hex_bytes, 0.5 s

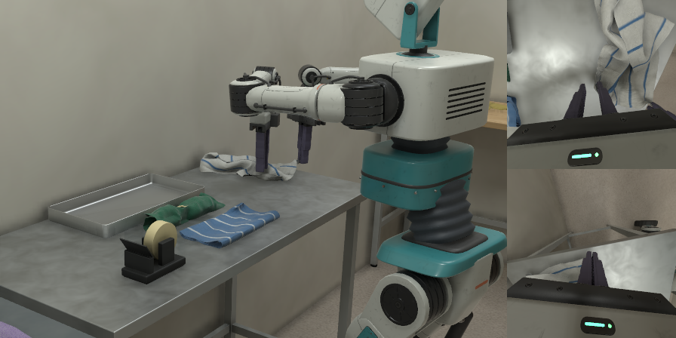R 172 584 2131, -3 100 -2, 59 0 -80, 2. L 44 573 1999, 0 100 0, 27 0 96, 28. Base. Camera 1446, 1 28 96, 100 -3 0

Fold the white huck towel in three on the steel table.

800800800800800800FA67F47F694780280183AC7B800800800
